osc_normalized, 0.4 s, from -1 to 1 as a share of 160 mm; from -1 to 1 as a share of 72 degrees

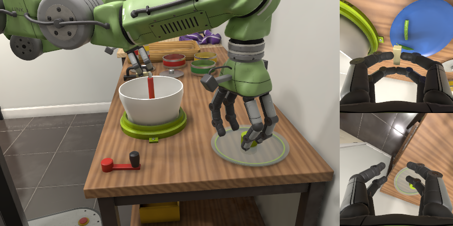R 527 -455 118, 0 1 -100, -28 96 1, 46, tips 18 -31 147, 18 31 147, -18 31 146, -18 -31 146. L 463 45 96, 33 -21 -92, 21 97 -15, 11, tips 18 14 130, 18 -13 130, -18 -6 130, -18 6 130. Base. Camera 264 -887 410, 25 86 -44, 95 -30 -5

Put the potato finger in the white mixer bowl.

[0.000, -0.002, -0.001, 0.000, 0.000, 0.000, 0.27, 0.000, 0.000, 0.000, 0.000, 0.000, 0.000, 0.000, 0.000, 0.000, 0.000, 0.000, 0.000, 0.085, -0.583, 0.414, 0.059, -0.061, 0.098, 1.00, 0.000, -0.007, 0.000, 0.000, 0.014, -0.005, 0.000, 0.004, -0.006, 0.000, -0.004, -0.006, 0.000, 0.000, 0.000]
